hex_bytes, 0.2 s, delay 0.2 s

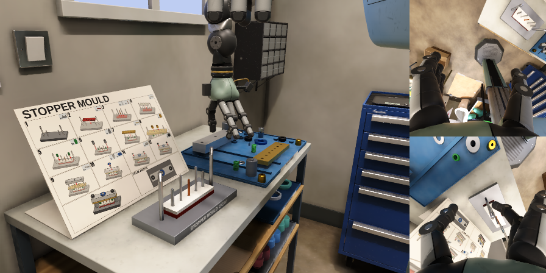R 49 252 830, 2 100 -5, 49 -5 -87, 65, tips 0 -48 145, 23 101 131, 0 35 147, -23 103 129. L 44 -28 397, 0 100 0, 15 0 99, 126, tips 0 76 145, 23 -74 147, 0 -74 147, -23 -74 147. Base. Camera 418, 0 31 95, 100 -1 0

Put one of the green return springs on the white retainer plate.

9626ED9627ED7EA91FAD18008458008008008008008008008008008007FB8087FD800800800000800800800800800800800800800800800800800800800
